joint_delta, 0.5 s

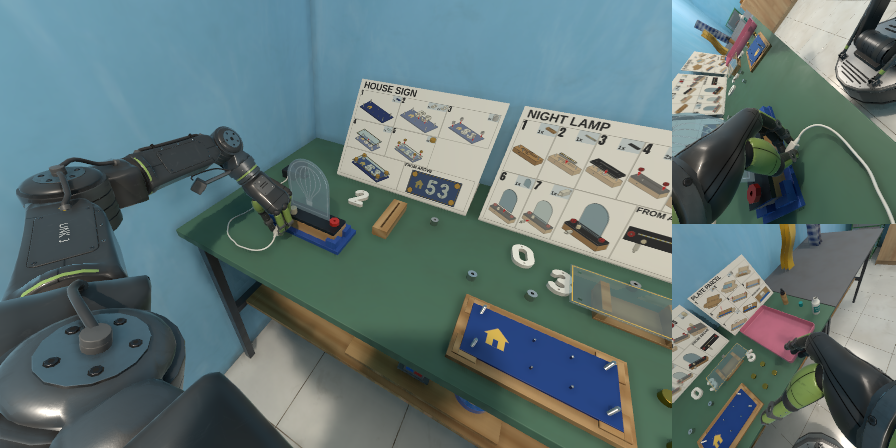R joints 77 114 -36 138 -82 76 -65, 322 -363 1107, 56 52 -65, 47 -84 -27, 96, tips 15 -12 123, 21 106 124, 4 106 125, -13 107 122, -28 104 102. L joints 66 80 -75 69 128 -79 -105, 417 506 820, 16 2 -99, -12 99 0, 6, tips 25 -37 124, 25 -62 126, 6 -54 124, -10 -43 56, -22 -42 51. Torso joints 328. Base. Head 39 41. Camera 85 53 1305, 59 47 -66, 63 -78 0

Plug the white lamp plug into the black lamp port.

L493498501495500463442494t496482493i498511497m499507496r500500500l500500500
